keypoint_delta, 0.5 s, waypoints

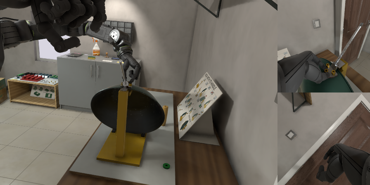R -61 29 265, 63 77 -10, 76 -64 -11, 11, tips 14 23 91, 14 56 92, 5 36 62, -8 34 55, -17 33 50. L -23 226 760, -20 85 -48, -94 -1 35, 1, tips 13 -29 104, 13 -48 105, 5 -37 58, -8 -34 52, -18 -33 47. Base. Camera 538, 3 33 94, 100 -8 0

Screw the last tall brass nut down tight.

R500500500497503500504497499t500500500i501499500m500500500r500500500l500500499 L512500494482499510470498507t499496499i501505499m500500499r500499498l500500499 B500500500
